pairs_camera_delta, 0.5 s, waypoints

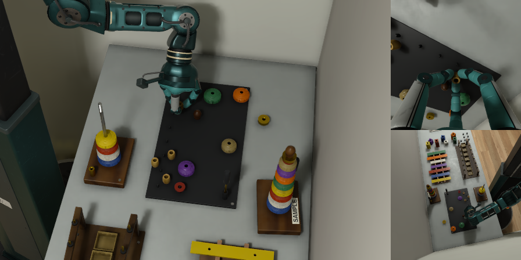R -42 -63 1648, -1 59 81, 17 -79 58, 13, tips 0 -13 152, 11 7 152, -15 9 152. Base. Camera 1332, 1 -59 -81

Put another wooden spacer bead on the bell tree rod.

position x=-66 y=-33 z=-175 rotation rx=-0.1 ry=-1.0 rz=-1.3 grip=-13 thumb thumb_x=+0 thumb_y=+7 thumb_z=-3 index index_x=-10 index_y=-5 index_z=-6 middle middle_x=+9 middle_y=-6 middle_z=-5 | base forward=+0 left=+0 turn_left=+0.0
